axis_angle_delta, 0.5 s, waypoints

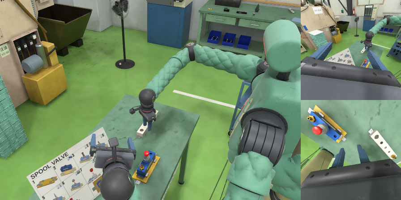R 626 1 204, 0 0 -100, 83 -56 0, 39. L 533 458 567, 59 -78 -19, -80 -54 -27, 110. Base. Camera 174 921 1169, 34 -72 -60, -90 -43 1

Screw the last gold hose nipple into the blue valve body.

right position: 3.5 -11.1 -3.5; rotation: 0.00 -0.01 1.00 43.5
left position: 0.0 -0.1 0.0; rotation: 0.81 0.50 -0.32 0.1
base: 0.0 0.0 0.0
